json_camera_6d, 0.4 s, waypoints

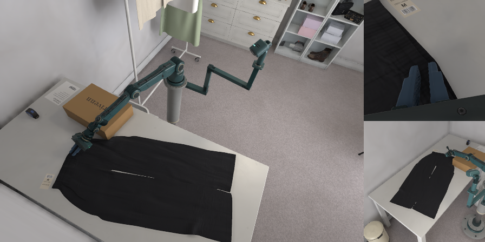R -672 195 1322, -67 72 18, -72 -69 4, 14. Camera 2021, 7 -58 -81
{"arm": {"position": [-0.672, 0.195, 1.322], "rotation": [-0.156, 0.102, -0.982, -0.723, -0.690, 0.043], "gripper": 0.014}}

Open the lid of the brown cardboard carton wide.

{"arm": {"position": [-0.652, 0.165, 1.290], "rotation": [-0.155, 0.116, -0.981, -0.733, -0.679, 0.036], "gripper": 0.014}}
